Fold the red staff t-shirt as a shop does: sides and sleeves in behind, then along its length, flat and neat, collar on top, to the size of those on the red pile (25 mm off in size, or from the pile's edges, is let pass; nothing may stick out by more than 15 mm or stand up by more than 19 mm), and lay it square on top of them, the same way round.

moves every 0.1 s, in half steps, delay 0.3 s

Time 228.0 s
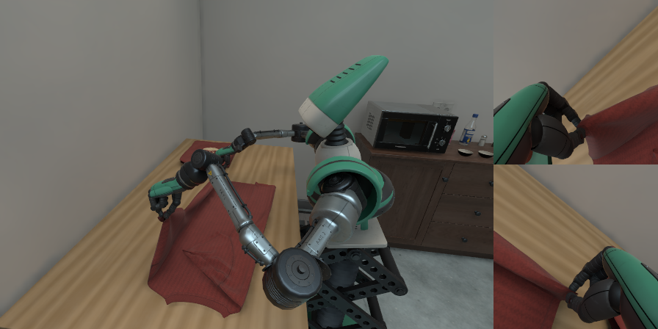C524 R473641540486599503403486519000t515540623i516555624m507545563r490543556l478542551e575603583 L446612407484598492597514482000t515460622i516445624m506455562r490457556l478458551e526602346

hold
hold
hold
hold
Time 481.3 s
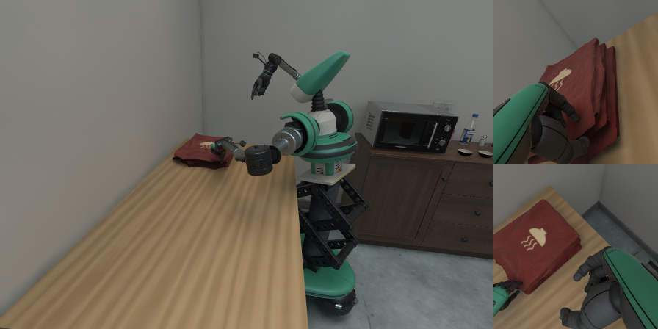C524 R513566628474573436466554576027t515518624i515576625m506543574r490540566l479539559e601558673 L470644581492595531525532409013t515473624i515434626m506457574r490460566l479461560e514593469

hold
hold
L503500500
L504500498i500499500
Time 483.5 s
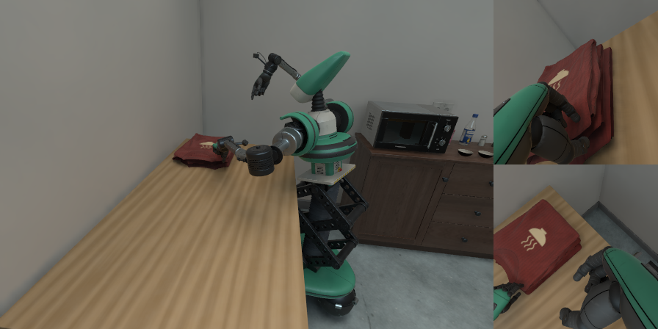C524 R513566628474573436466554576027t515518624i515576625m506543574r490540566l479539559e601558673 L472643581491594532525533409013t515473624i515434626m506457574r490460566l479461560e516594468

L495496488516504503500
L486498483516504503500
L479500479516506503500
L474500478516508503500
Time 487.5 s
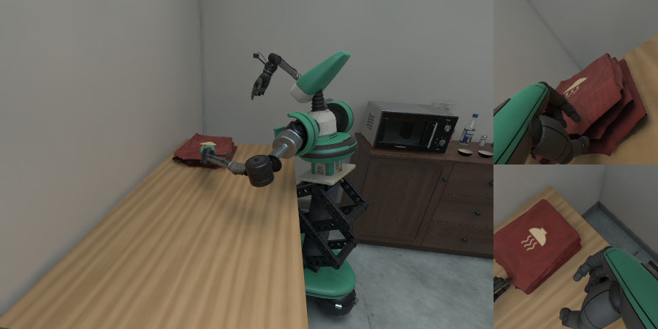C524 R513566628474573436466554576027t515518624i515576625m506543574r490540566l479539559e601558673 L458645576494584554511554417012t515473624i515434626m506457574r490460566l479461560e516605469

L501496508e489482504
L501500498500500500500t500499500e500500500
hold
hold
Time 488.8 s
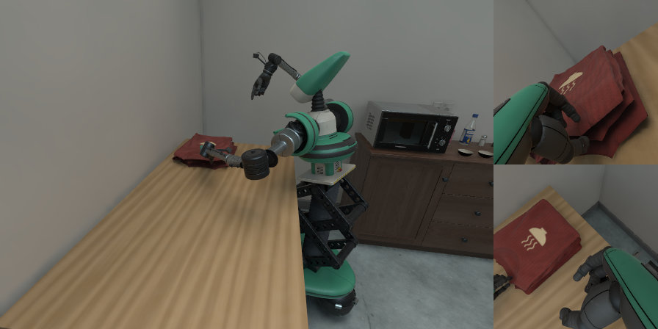C524 R513566628474573436466554576027t515518624i515576625m506543574r490540566l479539559e601558673 L457644578495590543512544411011t515472625i515435626m506457574r490460566l479461560e512599471

L500498503497500500500m500500497r500500497l501499497
L501498498504500501500t500496499m500500497r500500497
L501500496509500502500i500504499m500500497r500500497l500500498
L501500493510500501500t500496499m500500497r500500497l500500498
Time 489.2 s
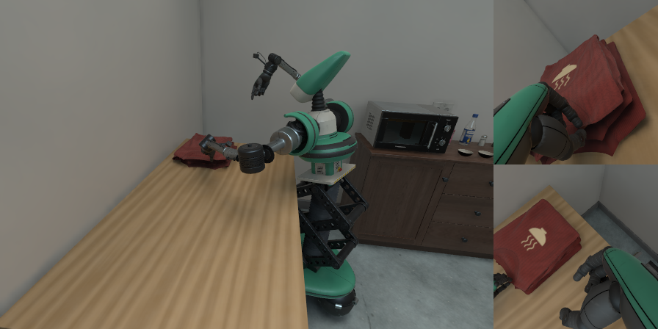C524 R513566628474573436466554576027t515518624i515576625m506543574r490540566l479539559e601558673 L457643578496595531512531406000t515462622i517445623m506457571r490460563l479461557e508594473

L501500493510500501500t501495499m500500497l500500498
L501500493510500501500i501505499m500500497r500499497l500499498
L501500496507500501500m500500497l500499498
Lt501495498i501506498
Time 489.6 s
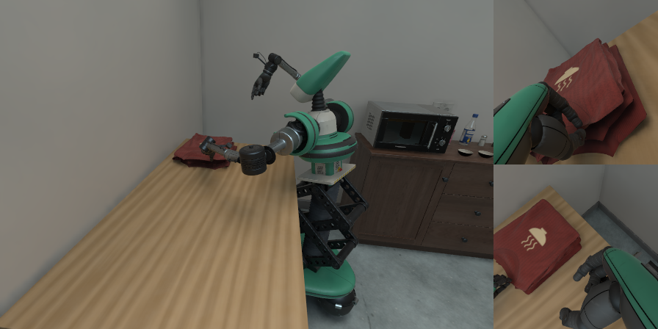C524 R513566628474573436466554576027t515518624i515576625m506543574r490540566l479539559e601558673 L457643578495593537512537408000t515462622i516445623m507456567r491460559l479461554e510595472

L500500500t501494498i501507498m500499498r499499499l500499499
Ll500499499
Lr499499499
Lt501493498r500499499
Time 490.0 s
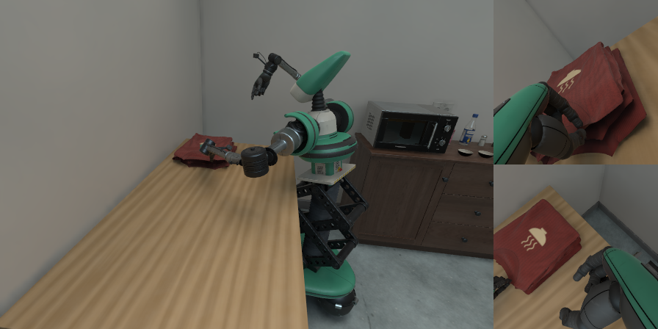C524 R513566628474573436466554576027t515518624i515576625m506543574r490540566l479539559e601558673 L457643577495591540512541409000t515462623i517446624m507456564r490459557l478459552e512597471

Lr500498499
hold
Lt501492498
hold
Li501507498
L501500498
Lt501492497i501508497
Lt501491497i501508497
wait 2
L500498500
L501494498
L503492500
L503492500
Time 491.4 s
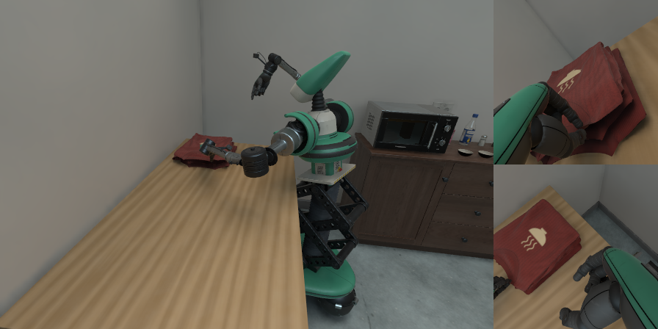C524 R513566628474573436466554576027t515518624i515576625m506543574r490540566l479539559e601558673 L457643577495591540512541409000t515462623i516446624m507455563r490457556l478458551e512597471

L503492500
L506494500
L507496498
L508498499
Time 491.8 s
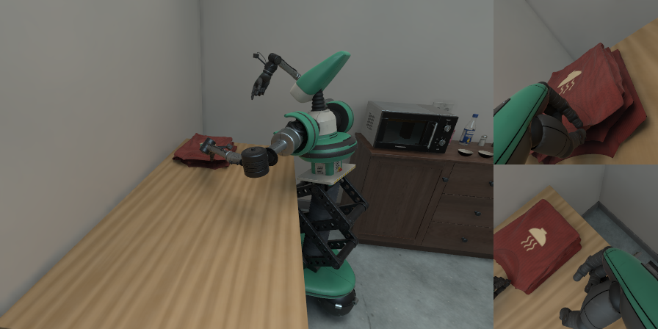C524 R513566628474573436466554576027t515518624i515576625m506543574r490540566l479539559e601558673 L458642577495591540512541409000t515461623i516446624m507455563r490457556l478458551e512597471

L510498498
L510498498
L510498498
L508498499
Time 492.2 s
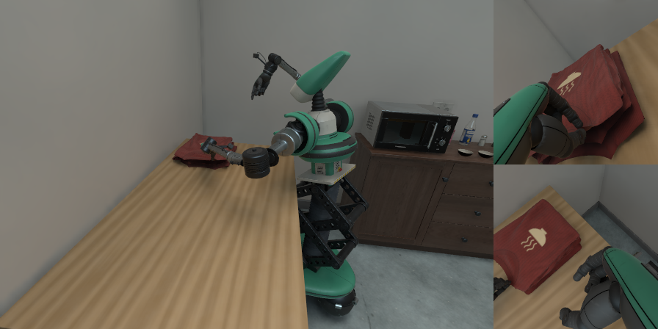C524 R513566628474573436466554576027t515518624i515576625m506543574r490540566l479539559e601558673 L459641577495591540512541409000t515461623i516446624m507455563r490457556l478458551e513597470

hold
hold
hold
hold
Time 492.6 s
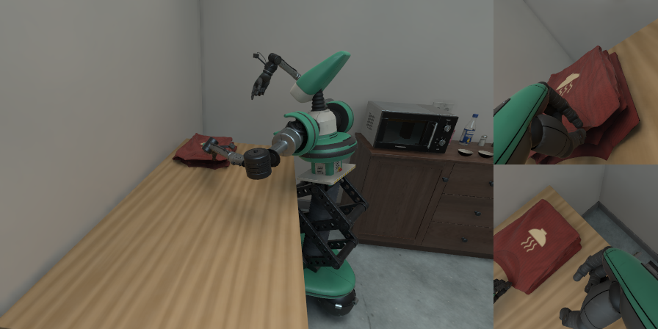C524 R513566628474573436466554576027t515518624i515576625m506543574r490540566l479539559e601558673 L461641577495591540512541409000t515461623i516446624m507455563r490457556l478458551e514598470

L500500503t501494498i501506498m500500501r500501501l500500501
L499498507t500498500i500502500m500500502r500502503l501502503
L498498509t500508501i499492501m500501507r500504507l501502504
L498496509t500511501i499489501r500502506l501502507
Lt500511501i499488501
L500498503t500503500i500496500m500500502r500500502
L500498497t500503500i500497500m500500502r500500502l500500502
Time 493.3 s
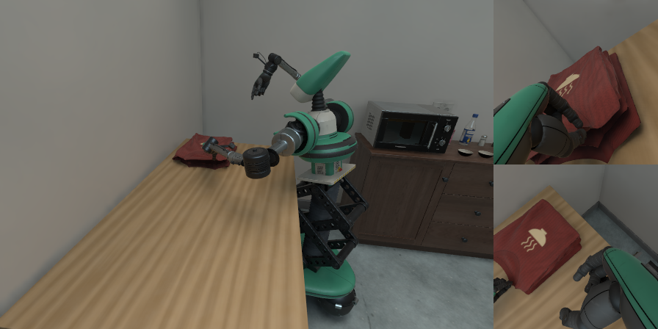C524 R513566628474573436466554576027t515518624i515576625m506543574r490540566l479539559e601558673 L461641578495591540512541409000t515462624i516445625m507456565r490459559l479460554e513597470

L500498494t500499500i500501500r500500502
L498498490t500504500i499497500m499500502r500500502
L498498487m499500502
L498498487t500504500i500496500m500500502r500500501
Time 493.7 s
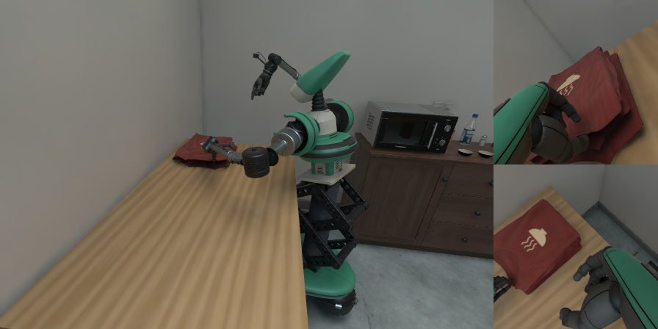C524 R513566628474573436466554576027t515518624i515576625m506543574r490540566l479539559e601558673 L460641578495591540512541409010t515471624i516435625m507456571r490460564l479461559e513597470

L498498487t500503500i500497500m500500502
L499498489
L499498489
L499496489t500502500i500498500
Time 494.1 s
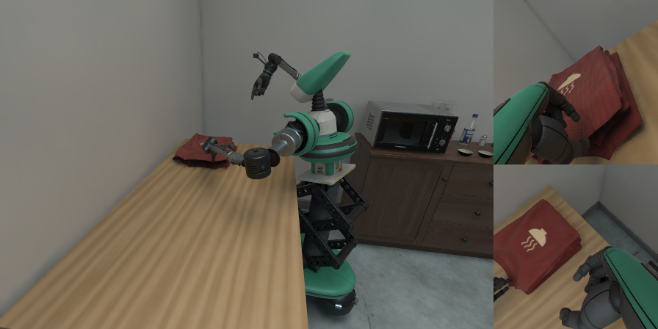C524 R513566628474573436466554576027t515518624i515576625m506543574r490540566l479539559e601558673 L460640576495591540512541409015t515474624i515432626m506456573r490460566l479461560e514597470

L498494487
L496494489
L498494490t500501500
L498492493t500502500i499499500
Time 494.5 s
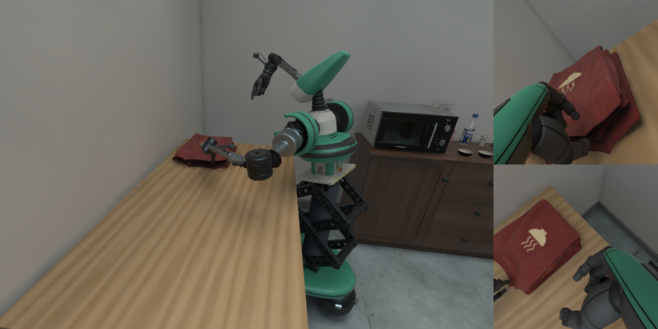C524 R513566628474573436466554576027t515518624i515576625m506543574r490540566l479539559e601558673 L460640574495591540512541409018t515476624i515430626m506456574r490460566l479461560e516598469

L498490493
L497488495
L497488495i500499500
L497488495t500501500i500498500
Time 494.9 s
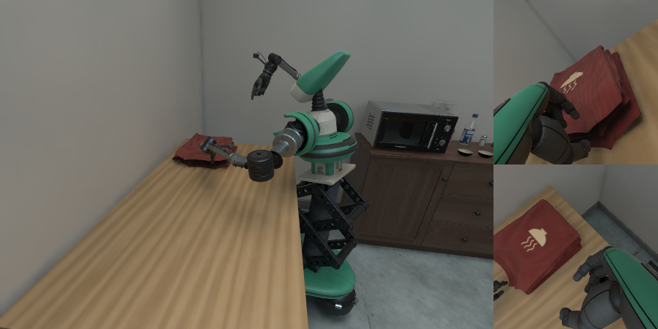C524 R513566628474573436466554576027t515518624i515576625m506543574r490540566l479539559e601558673 L459639572495591540512541409021t515478624i515429626m506456574r490460566l479461560e517599468

L498488496t500502500
L498488499
L498488499
L498488499
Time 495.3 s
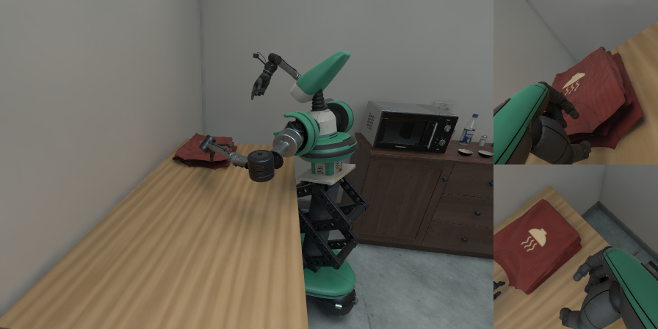C524 R513566628474573436466554576027t515518624i515576625m506543574r490540566l479539559e601558673 L458637571495591540512541409022t515479624i515427626m506456574r490460566l479461560e517599468

L498488499
L498488499t500501500i500498500
L497486500
L499486502
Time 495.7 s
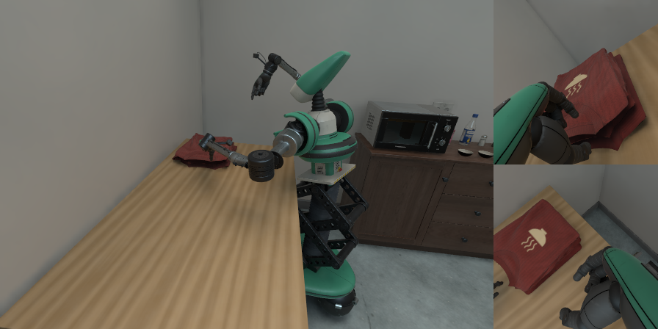C524 R513566628474573436466554576027t515518624i515576625m506543574r490540566l479539559e601558673 L458634570495591540512541409025t515481624i515426626m506456574r490460566l479461560e517599468

L499488502
L499488502
L497488500
hold
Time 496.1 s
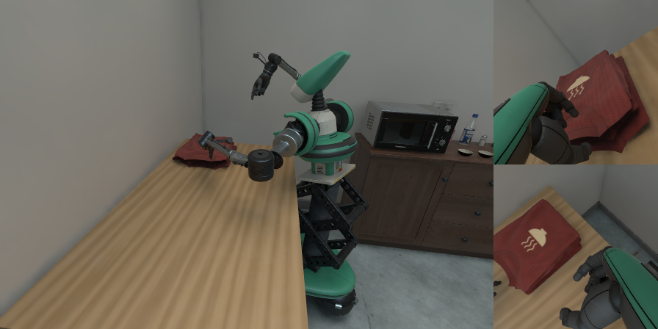C524 R513566628474573436466554576027t515518624i515576625m506543574r490540566l479539559e601558673 L457632570495591540512541409026t514481624i515424626m506456574r490460566l479461560e517598468

L500496500
hold
hold
hold
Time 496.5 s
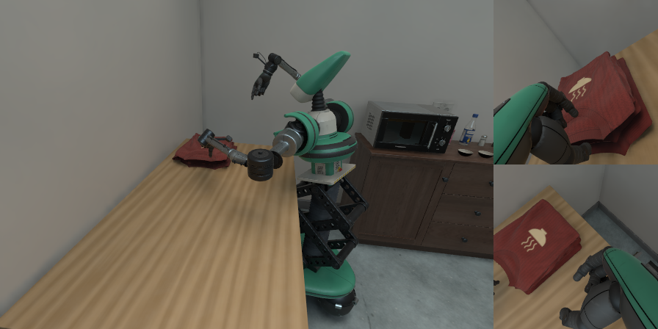C524 R513566628474573436466554576027t515518624i515576625m506543574r490540566l479539559e601558673 L457630570495591540512541409026t514482624i515424626m506456574r490460566l479461560e517598468

Lt509496501i500496500m500500502r500500501
Lt537477495i502471497m499494526r500502510l500501503
Lt552456481i507447484m497456550r497481544l498496524
Lt544439463i509443475m498410538r492432551l490466544
Lt509434454i508464479m500398502r493399523l484428531
Lt489452465i506485488m500429478r495416494l484420502
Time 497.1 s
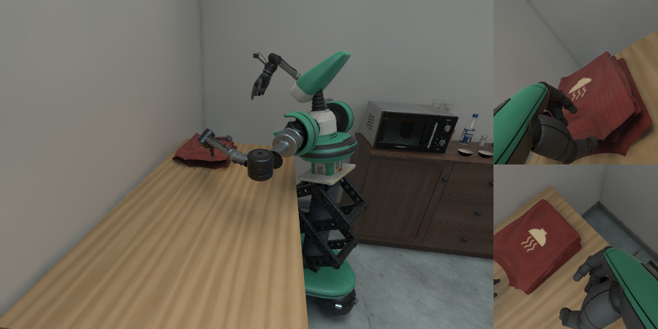C524 R513566628474573436466554576027t515518624i515576625m506543574r490540566l479539559e601558673 L457630571495591540512541409024t537471624i516408625m505456589r490462572l478462562e516598468

Lt486474479i503493493m500479488l488455490
Lt492492494i501501500m500499499r500486488
Lt499500500i499522511m500517511r501501500l500500499
Lt504505504i498546512m500539512r502525511l501511505
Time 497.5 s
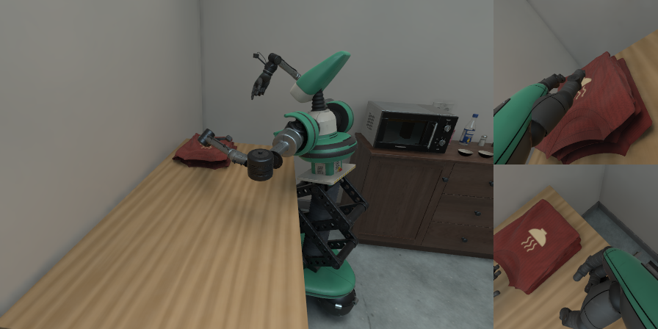C524 R513566628474573436466554576027t515518624i515576625m506543574r490540566l479539559e601558673 L457630571495591540512541409029t562400576i525361602m505351606r483365607l462388596e516598468

Lt506507506i498551503m500551505r503548511l504529506
Lt507506505i498537493m500547494r503551500l506541501
Lt504504503r502535494l504532495
Lr501516495l502517494
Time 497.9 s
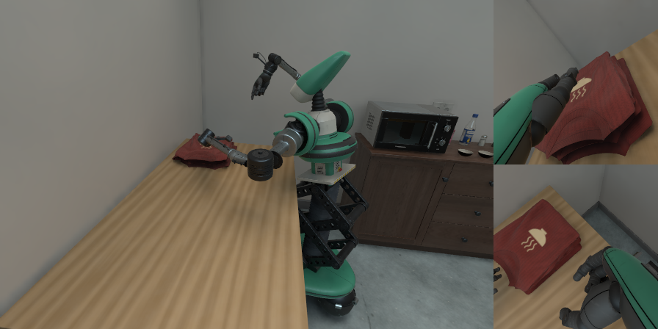C524 R513566628474573436466554576027t515518624i515576625m506543574r490540566l479539559e601558673 L457630571495591540512541409000t559399576i524393613m504379620r484374610l463390595e516598468

Lr500507498
Ll501503498
L499496513l501502498
L499492528497500497500
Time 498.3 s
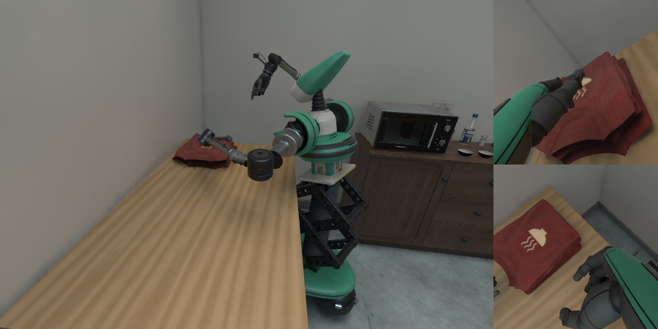C524 R513566628474573436466554576027t515518624i515576625m506543574r490540566l479539559e601558673 L457630571495591540512541409000t564404580i523419605m504416611r487419607l467429593e516598468

L499488541495498496500
L496486547495496496500
L498484551495496496500
L498484557495496496500
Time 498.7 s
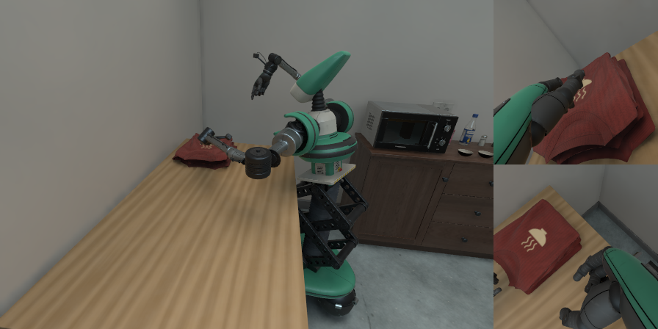C524 R513566628474573436466554577027t515518624i515576625m506543574r490540566l479539559e601558673 L457629574496592539513539409000t564404580i523419605m504416611r486421606l469431591e514597469

L497484561495494496500
L497486564495494496500
L496486568495494496500
L496488571494494495500
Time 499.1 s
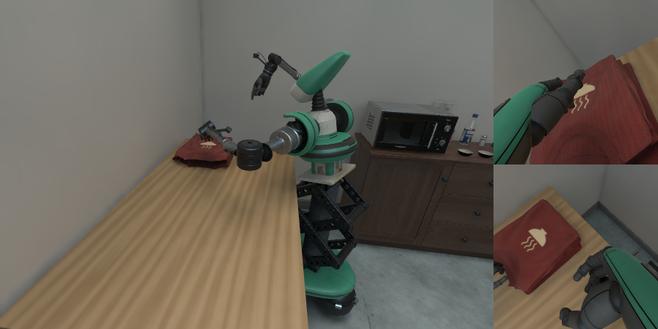C524 R513566628474573437466554577027t515518624i515576625m506543574r490540566l479539559e601558673 L456626585498593536517536408000t564404580i523419605m504416611r486421606l468431591e506592475

L496490574495494493500
L496494574495494493500
L495496578495494493500
L496498581495494493500e463466576
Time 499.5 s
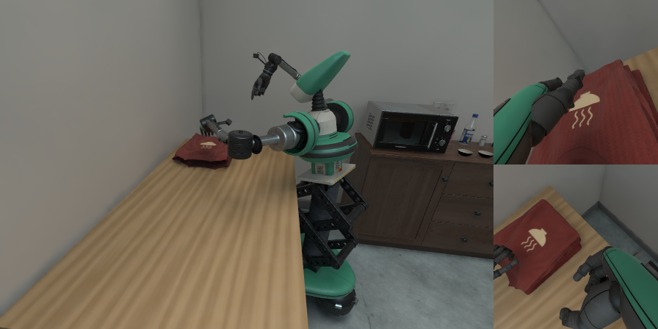C524 R513566628474573437466554577027t515518624i515576625m506543574r490540566l479539559e601558673 L455623599500595532522532408000t564404580i523419605m504416611r486421606l468431591e497586485

L496500584495494493500e469464581
L496500587495494493500
L497502588495494493500
L497504588494492492500
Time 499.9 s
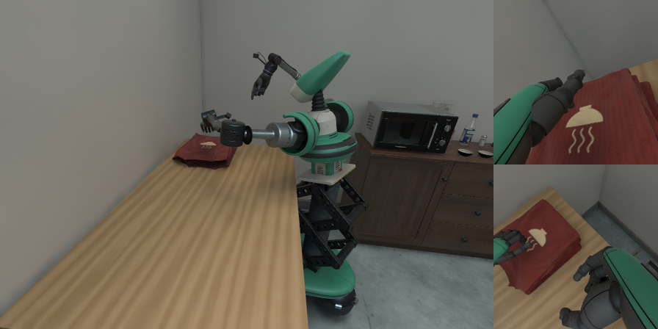C524 R513566628474573437466554577027t515518624i515576625m506543574r490540566l479539559e601558673 L455623615505596529527527407000t564404580i523419605m504416611r486421606l468431591e489579499

L496504587494492492500
L497506585495494493500
L497508582497494492500e499496589
L497510580497494492500e505498589
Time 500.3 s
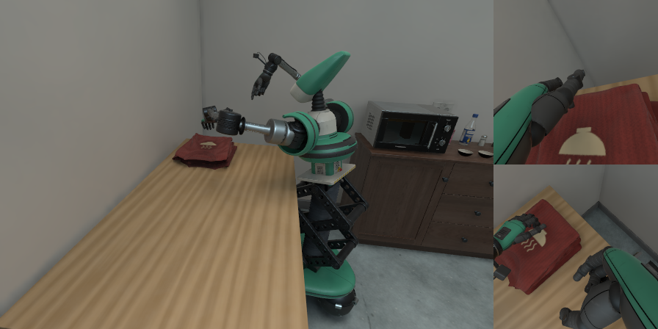C524 R513566628474573437466554577027t515518624i515576625m506543574r490540566l479539559e601558673 L454624634510596525533521408000t564404580i523419605m504416611r486421606l468431591e484574517

L496510574498494493500
L496510568498496493500
L494510561498496493500
L495512557497496495500
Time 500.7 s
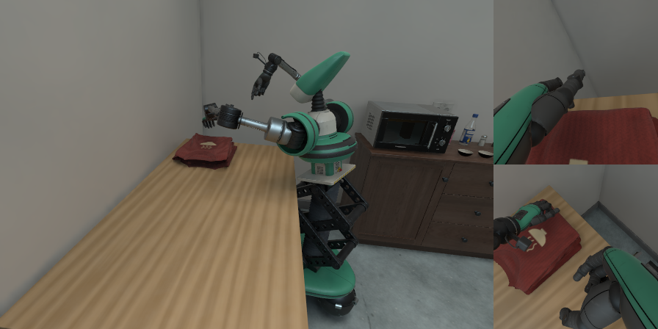C524 R513566628474573436466554577027t515518624i515576625m506543574r490540566l479539559e601558673 L454626650515596523537516408000t564404580i523419605m504416611r486421606l468431591e484574536

L496520553497496495500
L496530547498496493500
L497538540498496493500
L497540537
